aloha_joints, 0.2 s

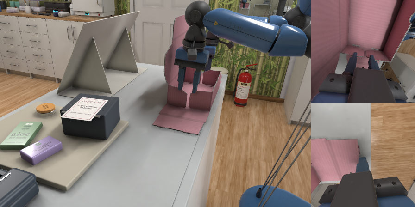R joints -3 11 81 0 -92 -3, 503 -199 13, 1 0 -100, 9 -100 0, 0. L joints -3 12 92 0 -101 -89, 515 196 79, 5 0 -100, -100 3 -5, 37. Torso joints 845. Base. Camera 378 935 381, 28 -85 -44, -94 -33 3
[-0.044, 0.207, 1.599, -0.002, -1.758, -1.555, 0.39, -0.044, 0.195, 1.413, -0.004, -1.606, -0.048, 0.00, 0.845, 0.000, 0.000, 0.000]

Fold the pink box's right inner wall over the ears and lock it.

[-0.040, 0.215, 1.545, 0.002, -1.731, -1.559, 0.41, -0.054, 0.141, 1.481, -0.009, -1.531, -0.038, 0.00, 0.844, 0.000, 0.000, 0.000]
